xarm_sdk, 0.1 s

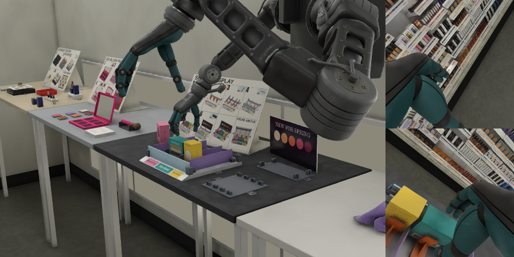R 361 -486 135, 5 -9 -99, 90 44 1, 62, tips 15 8 124, 23 85 126, 6 85 125, -10 40 66. L 460 301 433, 0 0 -100, -100 0 0, 96, tips 15 12 123, 21 -106 124, 4 -106 125, -12 -107 122. Base. Camera 440 1359 617, -5 -97 -25, -100 7 -4
right.set_servo_cartesian([360.9, -486.5, 134.9, 179.6, 5.8, 115.9])
right.set_gripper_position(547)
right.move_thumb(15.1, 8.4, 124.4)
right.move_index(23.3, 85.5, 125.6)
right.move_middle(6.3, 84.9, 125.1)
right.move_ring(-9.9, 40.4, 66.0)
left.set_servo_cartesian([460.4, 301.5, 432.7, -180.0, 0.0, -90.0])
left.set_gripper_position(850)
left.move_thumb(15.1, 12.0, 123.1)
left.move_index(21.1, -105.7, 124.2)
left.move_middle(4.0, -106.2, 125.3)
left.move_ring(-12.5, -106.9, 121.5)
base.move(0.0, 0.0, 0.0)

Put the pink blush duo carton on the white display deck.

right.set_servo_cartesian([376.4, -546.5, 133.1, 180.0, 9.2, 112.9])
right.set_gripper_position(548)
right.move_thumb(15.2, 7.8, 124.4)
right.move_index(23.3, 85.7, 125.6)
right.move_middle(6.2, 85.1, 125.1)
right.move_ring(-9.9, 40.4, 65.3)
left.set_servo_cartesian([460.4, 301.6, 432.8, -180.0, 0.0, -90.0])
